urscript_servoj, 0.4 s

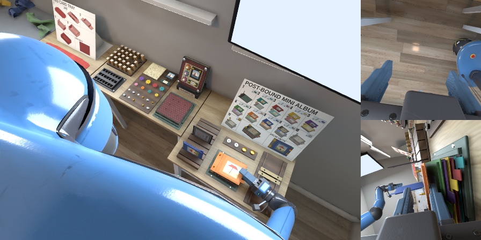R joints 25 2 50 76 -92 -42, 392 -123 73, 26 95 -17, 0 -17 -99, 30. L joints 70 27 76 0 -103 -70, 258 698 200, 0 0 -100, 0 -100 0, 94. Torso joints 831. Base. Camera 85 35 938, 40 25 -88, 54 -84 0
servoj([0.4402, 0.0418, 0.8710, 1.3334, -1.6046, -0.7246]) # right
rq_move(174) # right
servoj([1.2175, 0.4670, 1.3324, -0.0002, -1.7996, -1.2175]) # left
rq_move(0) # left
set_torso([0.831])
set_base([0.000, 0.000, 0.0000])

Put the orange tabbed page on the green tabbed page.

servoj([0.4796, 0.0439, 0.8756, 1.3097, -1.6370, -0.7260]) # right
servoj([1.2178, 0.4665, 1.3336, 0.0000, -1.8001, -1.2177]) # left
set_base([0.000, 0.000, 0.0001])
